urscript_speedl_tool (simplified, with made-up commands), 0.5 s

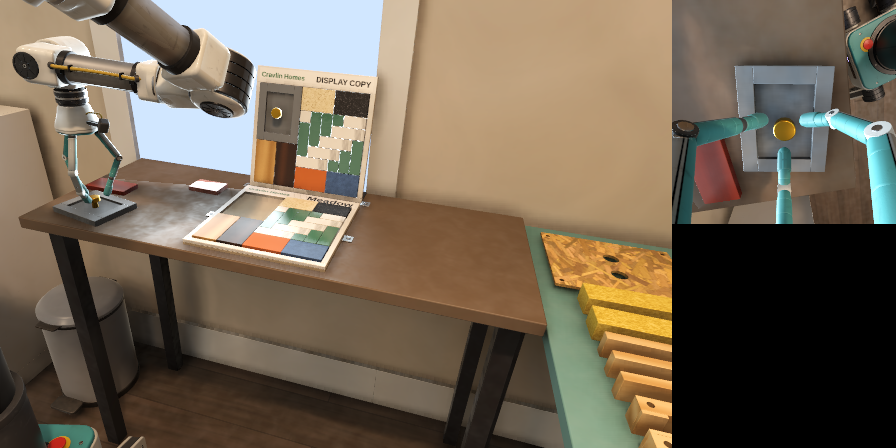R -530 435 921, 0 100 0, -83 0 -55, 40, tips 0 -26 200, 23 13 199, -22 13 200. Base. Camera 477, 2 47 88, 100 -5 0

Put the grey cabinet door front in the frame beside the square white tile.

speedl(in_tool([0.000, 0.001, 0.008, 0.00, 0.00, 0.00]), a=5)
rq_move(206)
set_thumb([0.000, 0.011, 0.001])
set_index([-0.009, -0.004, 0.000])
set_middle([0.010, -0.007, 0.000])
set_base([0.000, 0.000, 0.000])
